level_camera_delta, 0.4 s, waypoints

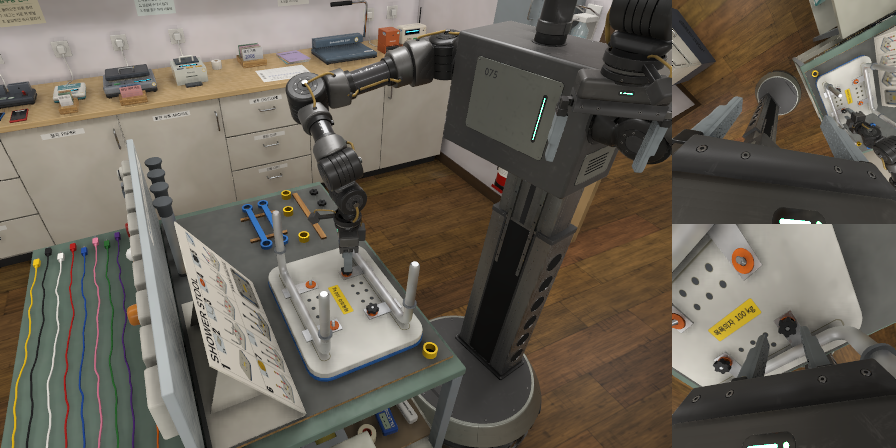R 24 779 854, 0 100 0, -6 0 100, 44. L 384 319 575, 0 100 0, -96 0 29, 110. Base. Camera 876, 0 61 79, 100 1 0

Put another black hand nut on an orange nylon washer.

R452450537500467500500 L500500499 B500500500
